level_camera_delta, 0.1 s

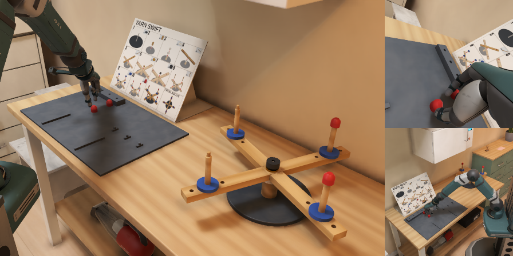R -350 602 1254, 0 100 0, 22 0 98, 17, tips 15 25 124, 16 69 125, 6 44 74. Base. Camera 655, 1 49 87, 100 -1 0

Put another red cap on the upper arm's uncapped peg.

R500519500500500500500t500500500i500500500m500500500
